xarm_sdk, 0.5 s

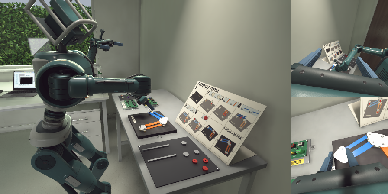R 512 83 65, 67 1 -74, 2 -100 0, 39. L 305 278 453, 59 -81 -7, -81 -58 -12, 110. Base. Camera 170 -864 523, 28 89 -36, 96 -29 2
right.set_servo_cartesian([511.7, 83.3, 65.1, 179.9, -42.0, 1.3])
right.set_gripper_position(299)
left.set_servo_cartesian([304.9, 277.7, 453.0, -120.7, -82.2, -113.5])
left.set_gripper_position(850)
base.move(0.0, 0.0, 0.0)

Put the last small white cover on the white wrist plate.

right.set_servo_cartesian([512.3, 82.9, 51.0, 180.0, -42.1, 1.3])
right.set_gripper_position(0)
left.set_servo_cartesian([304.9, 277.6, 453.1, -120.7, -82.2, -113.5])
base.move(0.0, -0.1, 0.0)
